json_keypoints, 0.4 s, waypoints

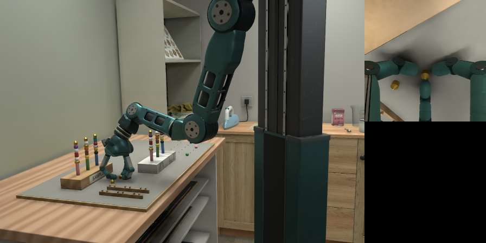R 350 -325 10, 0 0 -100, -99 11 0, 25, tips 0 -22 136, 18 10 136, -18 10 136. Base. Camera 576 883 405, -36 -92 -16, -93 36 -3
{"arm": {"points": [349.9, -324.8, 129.7, 372.7, -327.9, 9.7, 327.6, -322.9, 9.6], "thumb": [0.0, -21.5, 136.4], "index": [18.1, 10.4, 136.1], "middle": [-17.8, 10.3, 136.0]}, "base": [0.0, 0.0, 0.000]}

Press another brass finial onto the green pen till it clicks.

{"arm": {"points": [349.9, -324.8, 129.3, 367.9, -327.4, 9.4, 332.5, -323.5, 9.3], "thumb": [0.0, -16.5, 136.3], "index": [14.1, 8.4, 136.1], "middle": [-13.8, 8.3, 136.0]}}
